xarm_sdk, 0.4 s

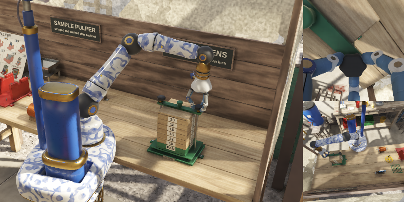R 218 -479 1068, 1 1 -100, 10 -100 -1, 29, tips 0 -24 146, 20 10 146, -18 11 146. Base. Camera -1229 -608 1859, 86 21 -47, 25 -97 3
arm.set_servo_cartesian([217.8, -479.4, 1067.9, -179.7, -0.7, 5.5])
arm.set_gripper_position(172)
arm.move_thumb(0.0, -23.7, 146.4)
arm.move_index(19.8, 10.3, 145.6)
arm.move_middle(-17.8, 11.4, 145.7)
base.move(0.0, 0.0, 0.0)

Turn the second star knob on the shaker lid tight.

arm.set_servo_cartesian([215.4, -480.7, 1067.6, -179.2, -0.1, -45.4])
arm.set_gripper_position(83)
arm.move_thumb(0.0, 2.4, 132.4)
arm.move_index(-10.4, -6.3, 124.7)
arm.move_middle(10.2, -8.6, 124.7)
base.move(0.1, 0.0, 0.0)
